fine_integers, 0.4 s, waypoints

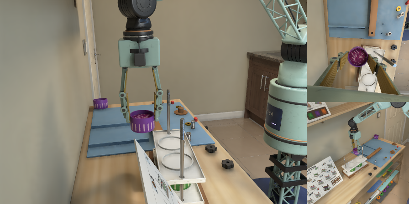R 868 344 188, 0 -1 -100, -99 10 0, 78. Camera 957 1107 486, -16 -93 -32, -98 17 -3
86782,34440,18836,20990,-23227,120,7824

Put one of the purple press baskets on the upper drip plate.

81706,48185,19006,21060,-23285,7,6955
